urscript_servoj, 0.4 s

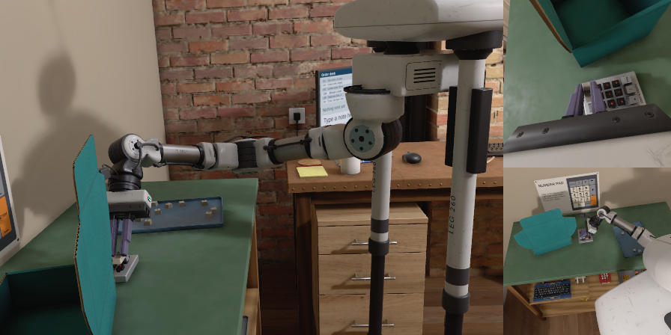R joints 57 74 -74 92 -80 74 -38, 826 10 61, 22 61 -76, 93 -36 -2, 14. Torso joints 602. Base. Camera 832 965 475, -29 -92 -27, -95 31 -5
servoj([0.9958, 1.2973, -1.2997, 1.6021, -1.3967, 1.2870, -0.6703])
rq_move(223)
set_torso([0.602])
set_base([0.000, 0.000, 0.0000])

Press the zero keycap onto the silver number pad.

servoj([0.9964, 1.2899, -1.3041, 1.5934, -1.3959, 1.2885, -0.6905])
rq_move(255)
